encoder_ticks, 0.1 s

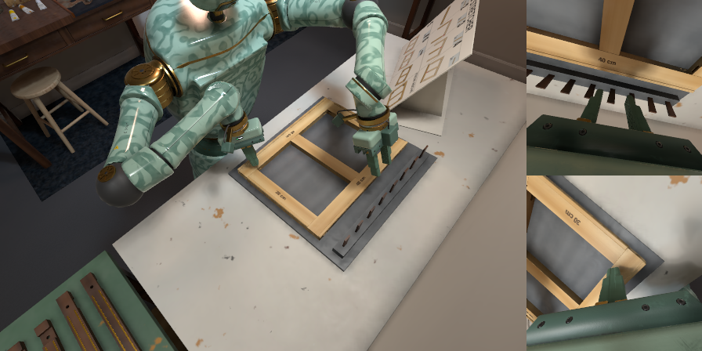R joints 109 48 -78 143 -137 115 95, 435 -152 48, 29 8 -95, -60 -76 -24, 0. L joints 128 8 -105 69 -115 85 -143, 710 29 93, 42 -1 -91, -1 100 -2, 40. Torso joints 131. Base. Camera 835 -448 688, -44 36 -82, 70 71 -7
3289,2596,1156,3674,491,3354,3132,0,3504,2142,853,2828,737,3020,425,40,131,0,0,2048

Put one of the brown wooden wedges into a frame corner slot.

3290,2595,1153,3676,487,3358,3135,0,3490,2129,850,2788,739,3004,397,40,131,0,0,2048
